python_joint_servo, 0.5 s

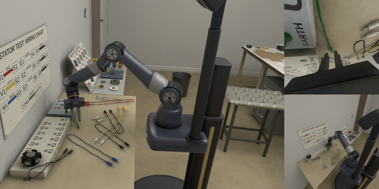R joints 14 64 59 29 83 41, 565 -17 40, -26 56 -79, -91 -41 0, 19. Torso joints 508. Base. Camera 274 1225 794, -4 -91 -42, -100 2 7
arm.servo_j([0.249, 1.125, 1.035, 0.506, 1.453, 0.717])
arm.gripper.move(0.019)
torso.move(0.508)
base.move(0.000, 0.000, 0.000)

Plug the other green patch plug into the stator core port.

arm.servo_j([0.232, 1.149, 1.086, 0.532, 1.371, 0.709])
